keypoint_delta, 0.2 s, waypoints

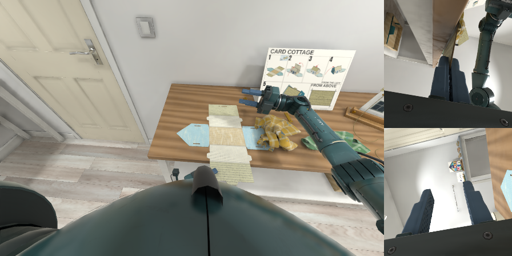R 221 354 481, -95 2 32, 2 100 0, 40. L 88 523 216, 87 -1 48, -1 -100 -1, 1. Base. Head 4 49. Camera 524, 0 76 65, 100 0 0

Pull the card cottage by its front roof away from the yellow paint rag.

R500500500500500499500500500 L492500500500505500500496500 B500500500 E499499
